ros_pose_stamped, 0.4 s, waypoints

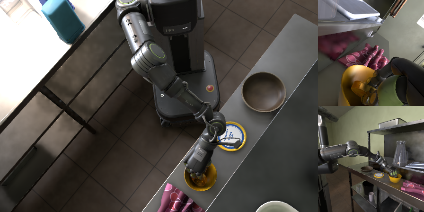R 656 6 53, 30 -6 -95, 67 -70 26, 1, tips 16 39 113, 25 57 111, 6 56 114, -12 46 61, -25 44 56. Camera 828 -3 1345, -33 -8 -94, 11 99 -12
pose: {position: {x: 0.6559, y: 0.0065, z: 0.0530}, orientation: {x: 0.912, y: 0.380, z: 0.128, w: 0.087}}
gripper: {position: 0.0015}
thumb: {thumb_x: 0.0161, thumb_y: 0.0388, thumb_z: 0.1126}
index: {index_x: 0.0253, index_y: 0.0568, index_z: 0.1112}
middle: {middle_x: 0.0063, middle_y: 0.0562, middle_z: 0.1142}
ring: {ring_x: -0.0124, ring_y: 0.0458, ring_z: 0.0608}
little: {little_x: -0.0252, little_y: 0.0439, little_z: 0.0559}

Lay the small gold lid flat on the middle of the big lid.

pose: {position: {x: 0.6562, y: 0.0066, z: 0.1135}, orientation: {x: 0.912, y: 0.380, z: 0.129, w: 0.087}}
gripper: {position: 0.0000}
thumb: {thumb_x: 0.0174, thumb_y: 0.0498, thumb_z: 0.1087}
index: {index_x: 0.0244, index_y: 0.0521, index_z: 0.1097}
middle: {middle_x: 0.0057, middle_y: 0.0504, middle_z: 0.1114}
ring: {ring_x: -0.0124, ring_y: 0.0459, ring_z: 0.0578}
little: {little_x: -0.0252, little_y: 0.0439, little_z: 0.0536}
